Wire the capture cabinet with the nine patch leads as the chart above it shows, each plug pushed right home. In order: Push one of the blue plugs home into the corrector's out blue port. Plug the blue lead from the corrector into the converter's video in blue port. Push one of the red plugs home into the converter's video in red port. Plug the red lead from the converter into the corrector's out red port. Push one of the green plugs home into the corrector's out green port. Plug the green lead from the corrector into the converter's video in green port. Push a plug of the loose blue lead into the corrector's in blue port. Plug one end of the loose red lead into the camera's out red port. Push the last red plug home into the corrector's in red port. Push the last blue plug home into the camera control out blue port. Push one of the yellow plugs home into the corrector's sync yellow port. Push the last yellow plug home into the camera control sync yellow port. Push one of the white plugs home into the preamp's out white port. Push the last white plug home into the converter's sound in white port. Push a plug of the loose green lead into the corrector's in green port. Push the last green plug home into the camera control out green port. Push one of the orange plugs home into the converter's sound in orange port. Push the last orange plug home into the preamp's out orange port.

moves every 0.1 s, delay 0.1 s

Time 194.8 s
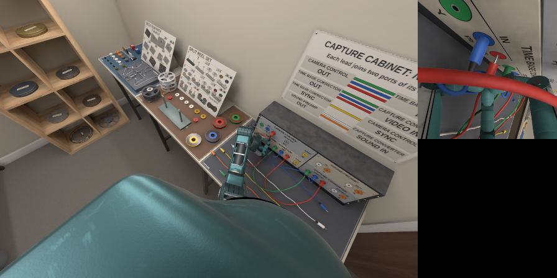C557 R576678349580559495545434440002t500486637i509505635m497502637e519641278

R498493507502496497500
R500495506502497498500
R501498505501498499500t500508495
hold
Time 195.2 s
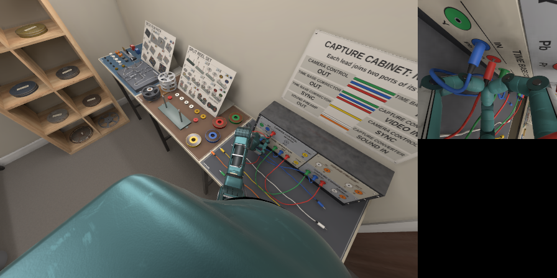C557 R576676351582557500546434440002t500486637i509505635m497501637e519641277

R501498503
hold
hold
R500499501m509495493
R499499501502499499500t500505496i497498497m504498495
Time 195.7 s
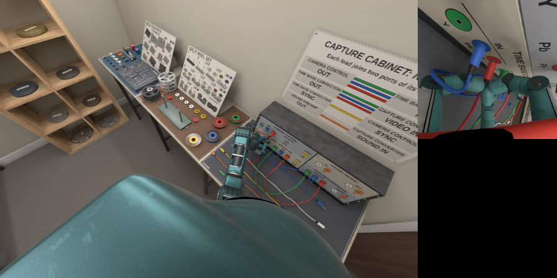C557 R576676351582557500546434440002t500486637i509505635m498501637e519641277

R500500502507492498500t500500498i502501500m494503499
R501500503512485496500t500496499i506504501m487507500
R503501502515482494500t500495499i507504501m487508500
R503502502516481494500t500495500i507504501m488507500
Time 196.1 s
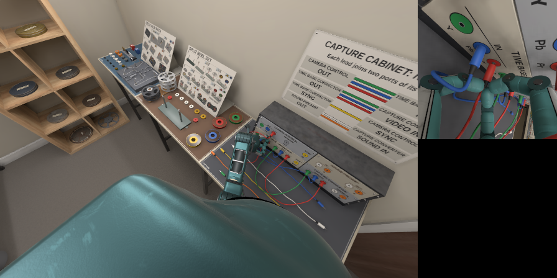C557 R576676352583551524554441440014t500483636i513508636m488507636e517645266

R502502503516481494500i505503501m494503500
R502502503516482494500t500498500m499501500
R503502503516482494500i502501501
R503502503515483493500t500503500i499499500m502499500
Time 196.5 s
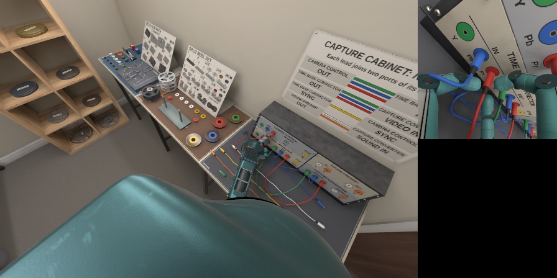C557 R577676355575534556565450443023t500480636i518510637m483510636e515648254

R504501503513489492500t500502499i498499498m502499499
R504500503510495492500t500508497i491495494m508495495
R502500503505499495500t500503500i496498500m503498500
R500501502501500498500t500503502m503498502
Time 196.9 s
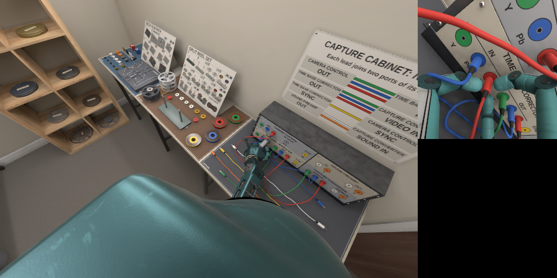C557 R578676356572518567565451442012t500486634i512507633m488507634e514649251

R500500501t500497502i499499503m497502503
Ri497498501
Rt500497500i496498500
Ri496498500
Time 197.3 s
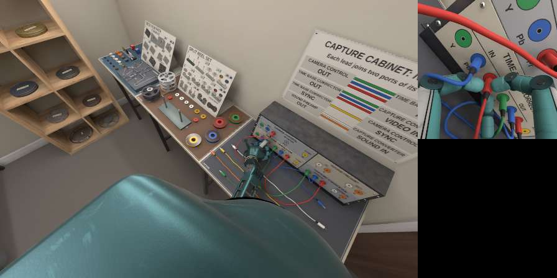C557 R578676356572518567565451442014t500484636i511507636m486508637e514649251

Rt500505497i495497496m506496496
Rt500513492i486492488m516491488
Rt500519487i479488478m523487479
Rt500518487i477487476m523487479
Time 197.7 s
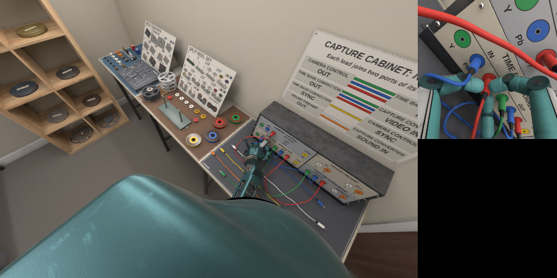C557 R579676356572517567565451442008t500487634i510506636m489507634e514649252

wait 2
Ri476486476
R500502501m523487478
R501502501
R502503503
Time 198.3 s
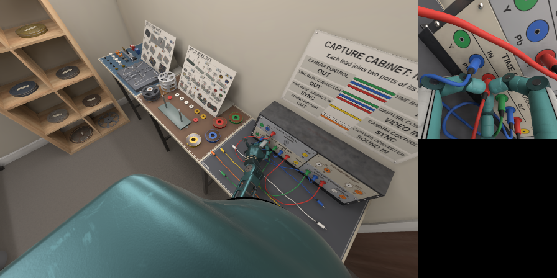C557 R579676356572517567565451442008t500488635i510506636m489507635e515649252

R504503504
R506503506
R508503508
R509503509
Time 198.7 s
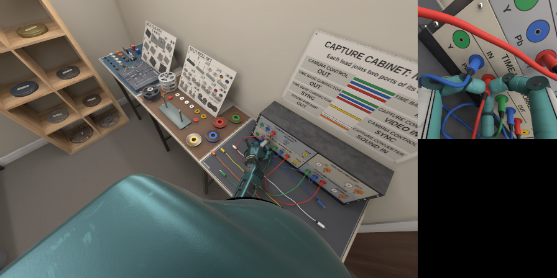C557 R580676358572517567565451442008t500488635i510505636m489507635e516648254

R509504510
R509504509
hold
hold
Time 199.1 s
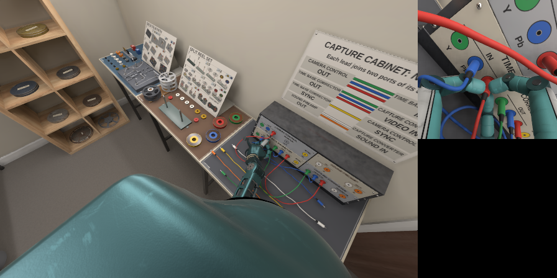C556 R581676359572517567565451442008t500488634i510506635m489507634e517648256

R506504506
R503504503m523487479
R501503502t500512491i483490484m517490486
R501503501t500500498i497498495m504498496
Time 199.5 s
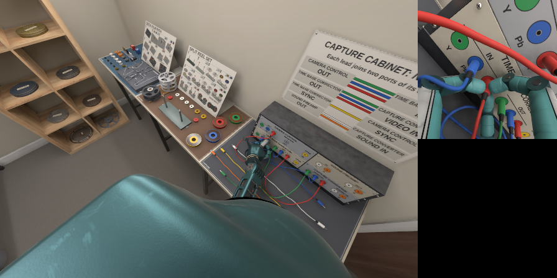C557 R580676358572517567565451442008t500488635i510505636m489507635e516648253

R501502501t500492501i508504500m494503501
R500502501t500491502i510506501m492505502
R499501500t500491503i511506502m491505503
R497499497t500493502i505503501m493504502
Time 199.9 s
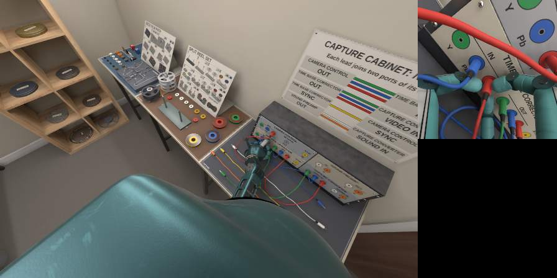C557 R579676357572518567565451443024t500480636i518510636m483510636e515648253

R492499492499500501500m495503501
R486499488497500503500
R480497484495500505500i499499500m499501500
R477495480494501507500m502499500
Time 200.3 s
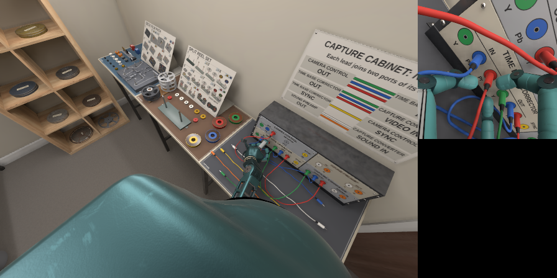C557 R574676352571524566568451445031t500475637i519511636m478513637e512649247

R477490476497506509500t500502500m503498500
R478486474500512511500t500503499
R480479465502519514500
R484472457503525518500
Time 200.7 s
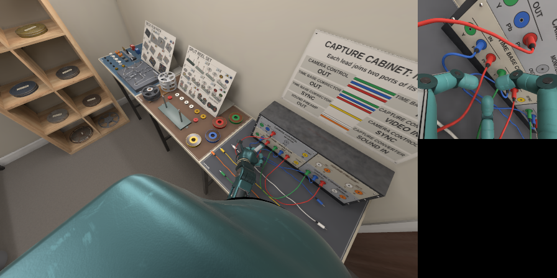C557 R563668337577540550563464431027t500478636i518511636m481511637e506649237

R495469451504528521500t500501500
R508470450504530522500t500497500i503502500m497502499
R521474451504530521500t500491500i508505500m492504499
R531478453503529521500t500487504i513507506m488507505
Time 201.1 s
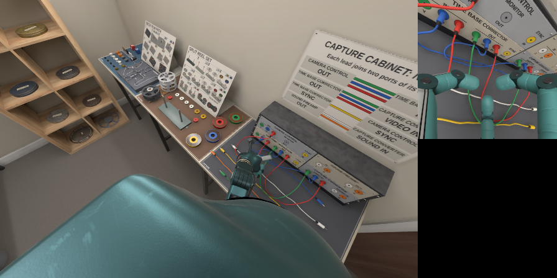C557 R567658318577560523540483410032t500475636i521512636m479512636e505649234

R539484455503529520500t500486510i516509513m485509513
R544489458503528520500t500486514i510506512m490506512
R548495460503527520500i508505510m492505510
R551500462503527519500i503502504
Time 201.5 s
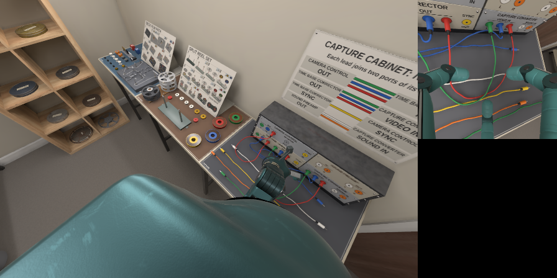C557 R584653298559580498504495400067t500458650i536521649m464521649e514649247

R552507464503528520500
R553512467503528520500
R552517471503529521500
R549522475503530521500
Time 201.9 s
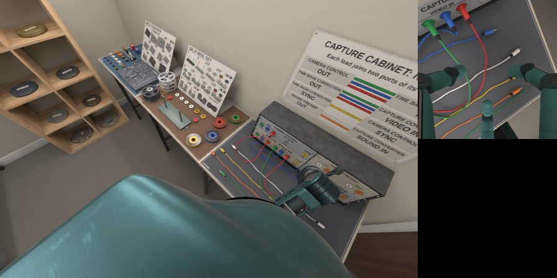C557 R605659283527595484463495407070t500457651i538522651m462522651e536644254

R543524482503529521500
R534524489503527519500
R524520496503522516500
R514515501502517511500
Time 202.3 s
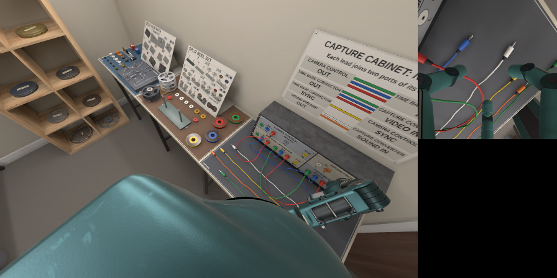C557 R619669277491598484433482428070t500457651i538522651m462522652e554635256

R506508502501509505500
hold
hold
R494508505501503499500t500497502i502501502m498501501
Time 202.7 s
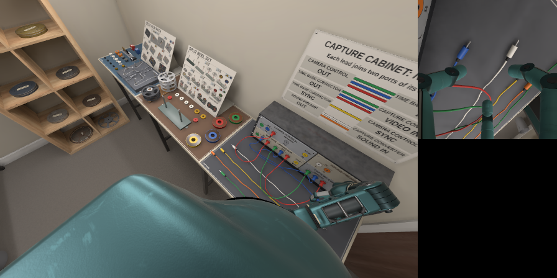C557 R620671278485598486428480434070t500457651i538522651m462522652e557633256

R490517509502507498500t500492502i507504502m493504501
R487521510502508498500t500491501i508505501m492505501
R487520510501507498500t500493500
R493518506
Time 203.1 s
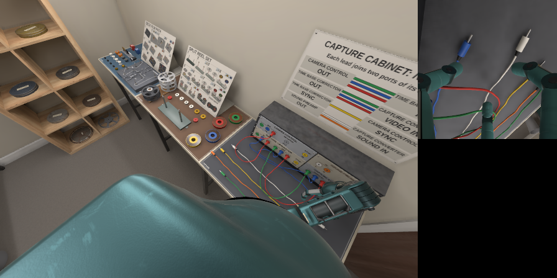C557 R616679282486599490421483441087t500448653i545526653m455526653e550637256

R499516503500501499500
R501512501
R500507500
hold
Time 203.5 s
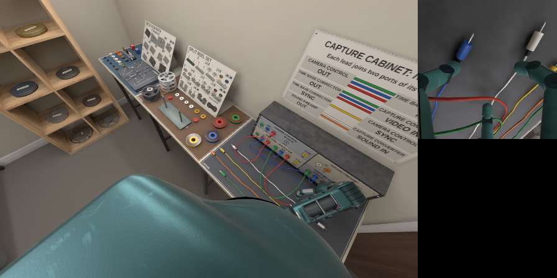C557 R615684283487599490420484442089t500447652i546527652m454527653e548638256

R500501497
R502501489
R504501480
R505501476
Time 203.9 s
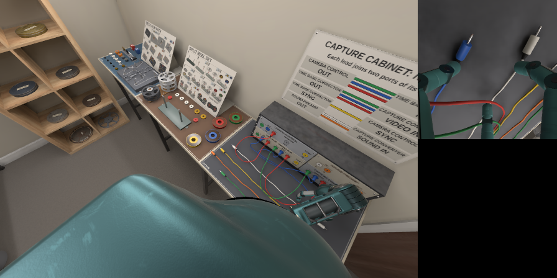C557 R617684277487599490420484442090t500447652i546527652m454527653e548639254

R505501476
hold
R500500498500501501500
R500498502
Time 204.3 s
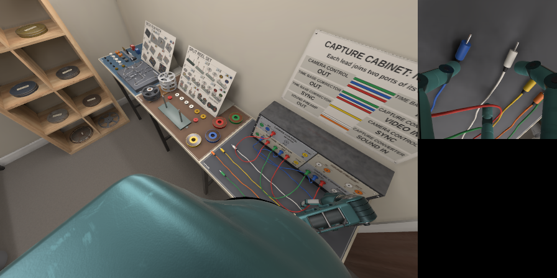C557 R617684272487599491420484442090t500446652i546527652m454527653e548639252

R500496502
R500489501
R500483501t500503500i497499500m502499500
R504486502501500498500t500509500i493496500m507496500
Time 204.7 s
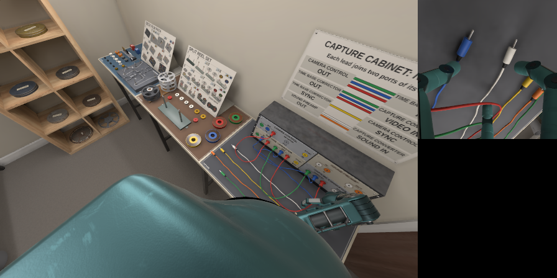C557 R618679273487599491420484442088t500448652i545526652m454526653e549638252

R508492504502500497500t500512496i490494496m510494496
R509495504503500496500t500512492i490494492m510494493
R509495504503500496500t500511488i490494488m510494488
R509495504502500497500t500512487i489494487m511494487
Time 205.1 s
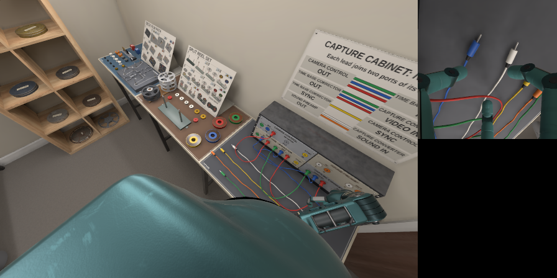C557 R621677274492599494419490442061t500462645i533519645m466520646e550638252

R510495505502501497500t500511491i490494491m510494490
R509496505503501496500i490494496m510495495
R509496504503500496500i492495499m508495499
R509496504502500496500t500502500i495497500m505497500
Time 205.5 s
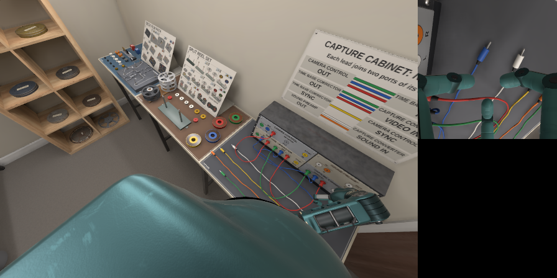C557 R626674277498600498419497442034t500473637i521512637m479512637e552637252

R508496504502500497500t500503500i497498500m504498500
R505497503t500505500
Rt500503500i498499499m502499499
Rt500506497i493496495m507496495
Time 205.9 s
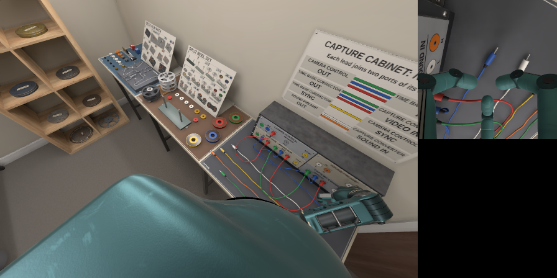C557 R628673278500600500419500442028t500477636i519511637m481511637e553636253

Rt500499500i499499500m501500500
R500502500t500501499i498499499m502499499
R500512499500498499500t500499501i501501501m499501501
R500523498500495499500t500499501i503502501m497502501
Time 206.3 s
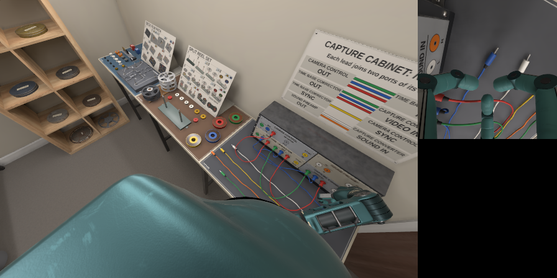C557 R628677278500600500420500440023t500478636i516509635m484509635e552637252

R500527498500494500500t500498501i505503501m495503501
R501527499500494500500
R501523499501496500500
R500517499
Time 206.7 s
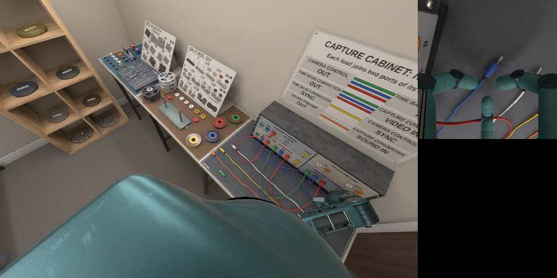C557 R628688277500600500424500435031t500476636i521512636m479512636e551637251

R500512500
R500509501
hold
R500501500
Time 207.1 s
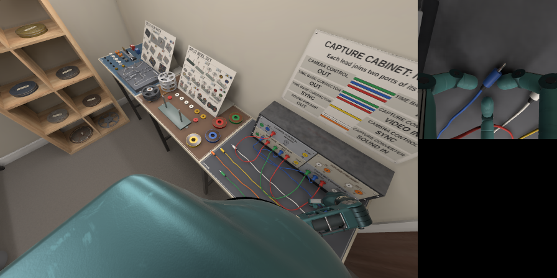C557 R628691277500600500424500435032t500476636i521512636m479512636e550638251

Rt500504500i498499500m502499500
Rt500506500i496498500m504498500
hold
Rt500504500i496498500m504498500
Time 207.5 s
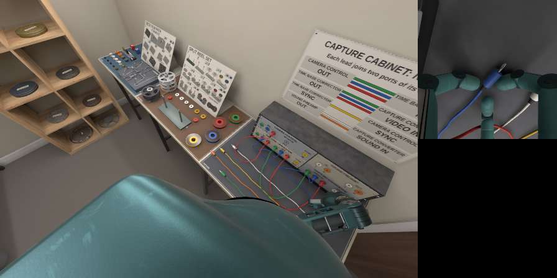C557 R628691277500600500424500435024t500481636i518510636m482511636e550638251

Rt500503500i496498500m504498500
Rt500503500i496498500m504498500
Rt500503500i496498500m504498500
Rt500504500i496498500m504498500
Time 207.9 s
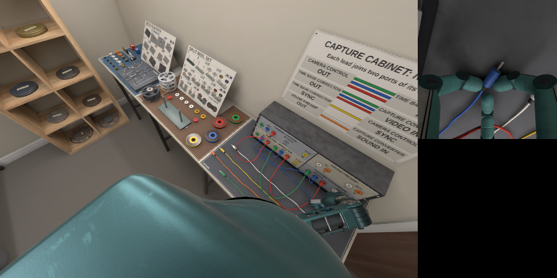C557 R628691277500600500424500435016t500484636i514508636m486508636e550638251

Rt500499500i498499500m504498500
Ri501500500m504498500
Rm504498500
Rm504498500
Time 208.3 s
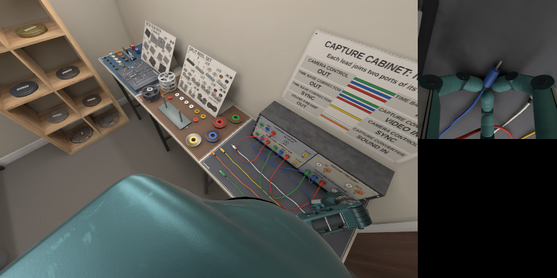C557 R628691277500600500424500435013t500483636i514508636m490506636e550638251

Rm504498500
Rm504498500
Rm504498500
Rm504497500
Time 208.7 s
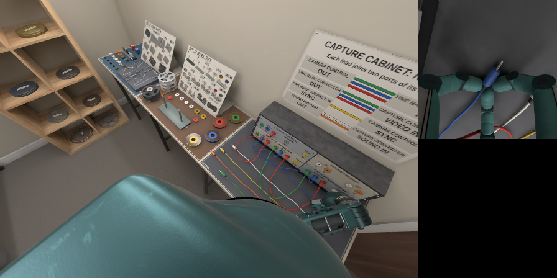C557 R628691277500600500424500435011t500483636i514508636m494504637e550638251

Rm504497500
Rm505497500
R500501500t500503499i498499499m502499498
Rt500505498i494497497m504498496
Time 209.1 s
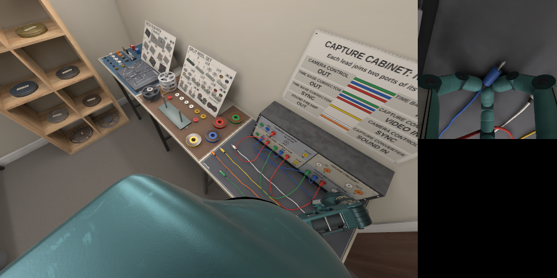C557 R628691277500600500424500435008t500483637i514508636m497502637e550638251

Rt500508496i492495495m507496493
hold
Rt500505498i497498498m505497496
hold
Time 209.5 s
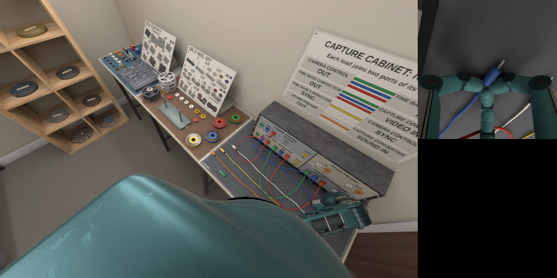C557 R628691277500600500424500435004t500484636i510506634m497502636e550638251

hold
hold
R500495500
R499490499
R493488495
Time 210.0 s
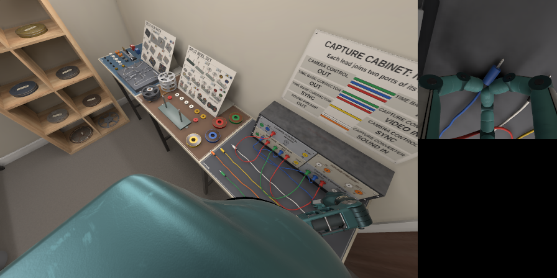C557 R627688277500600500424500435004t500484637i510506634m497502636e550638251

R484490489
R474491482
R465490476
R455490473
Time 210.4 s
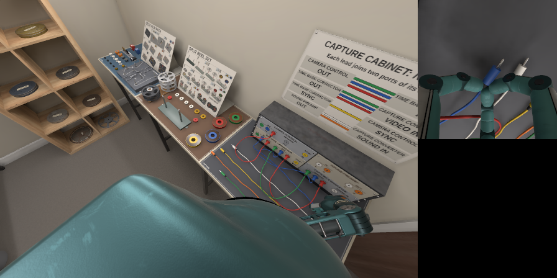C557 R617684270501600501424501435004t500484637i510506634m497502636e540643247

R448489472t500506497i496498498m506496495
R443488476t500507496i495497497m507496494
R440486482
R438484492499499501500
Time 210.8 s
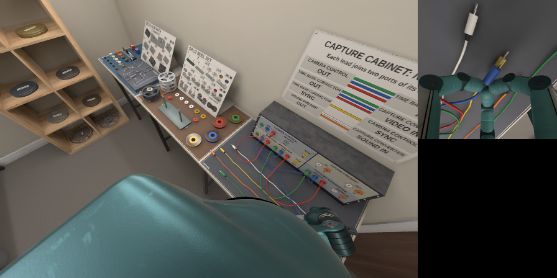C557 R593679260501600501424501435003t500485636i510506634m497502636e519649243

R440482504498497500500i495497497
R447480520497495500500
R456477534496492499500
R469473548495487497500
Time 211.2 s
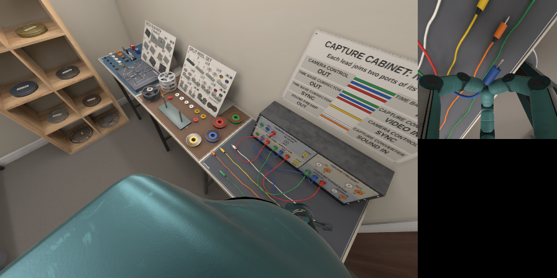C557 R570670267503600497429500429003t500485636i510506634m497502636e504649240

R480472558493483496500
R488471564491477495500
R492471566489473493500
R494471568489469489500
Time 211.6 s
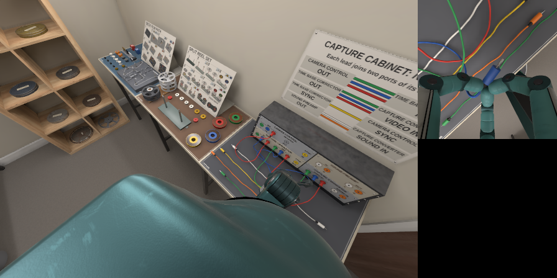C557 R564657292515598486455494411003t500485636i510506634m497502636e517648252

R495472567491465486500
R497474565490463485500
R498477563489463486500
R499482562487464487500
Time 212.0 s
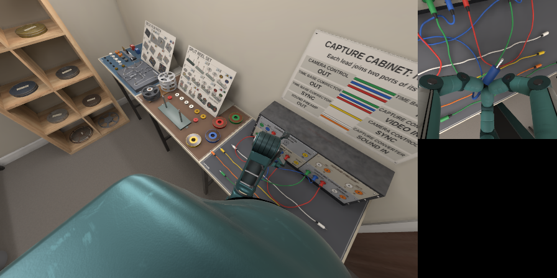C557 R564646321544589486505482402003t500485637i510506634m497502636e522642273

R499489559484464487500
R499497553482465488500
R500505545482468490500
R503516534483473493500
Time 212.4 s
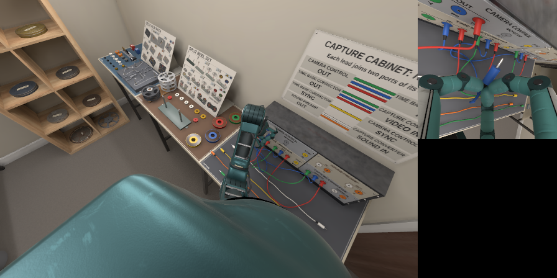C557 R564644344565576492545453424003t500485637i510506634m497502636e521635287

R507525524485478496500
R509529513491488499500
R509529505498496500500
R507525501
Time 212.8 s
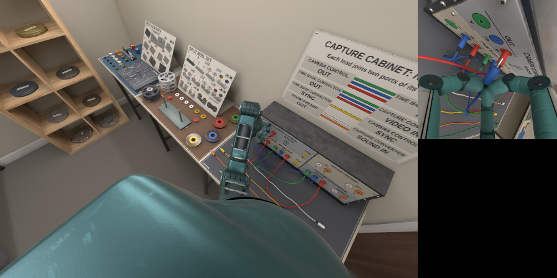C557 R567657351569572494557441442003t500485637i510506634m497502636e521634288

R505519499i496498498m507496495
R503509499t500505497i497499498m505497496
R501503500500500500500
Rt500506497
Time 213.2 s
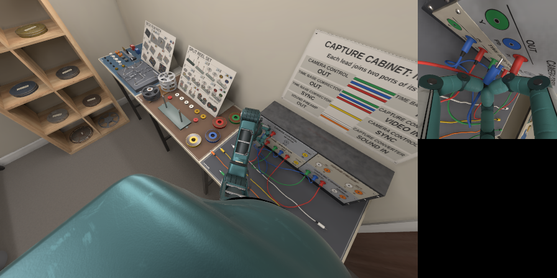C557 R568660351569572494557442442003t500485637i510506634m497502636e522636286

hold
hold
R503499502502499499500
R506499505503498498500
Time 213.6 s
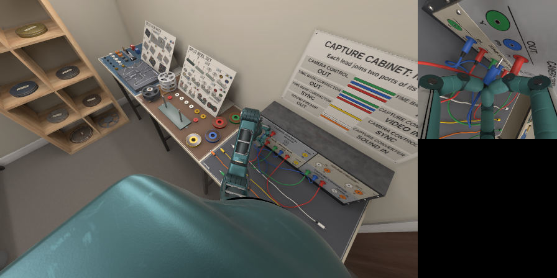C557 R569660352569572496557442442003t500485637i510506634m497502636e522636286

R507499506
R507500506
R506500506
R505499505
